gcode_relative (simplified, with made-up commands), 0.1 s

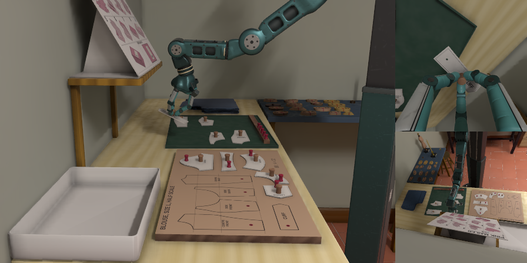R 584 219 117, 37 11 -92, 79 49 37, 8, tips 0 -12 151, 12 7 152, -10 6 152. Base. Camera -304 1450 455, 52 -81 -27, -84 -54 0

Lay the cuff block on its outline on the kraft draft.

G91 G1 X-17.1 Y24.2 Z-0.3 A1.1 B0.7 C-4.1 S0.0
